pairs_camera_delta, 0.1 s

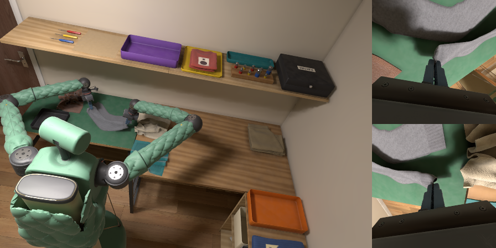R -460 -11 1912, -44 61 65, 90 27 35, 3. L -762 -133 1961, 4 84 54, 60 41 -68, 4. Base. Camera 1547, 15 -67 -73

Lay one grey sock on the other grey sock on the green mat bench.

R: position x=+2 y=-15 z=+16 rotation rx=-0.1 ry=-0.3 rz=+0.4 grip=+1 | L: position x=+1 y=-15 z=+16 rotation rx=-0.5 ry=+0.4 rz=-0.4 grip=+1 | base forward=+0 left=+0 turn_left=+0.0
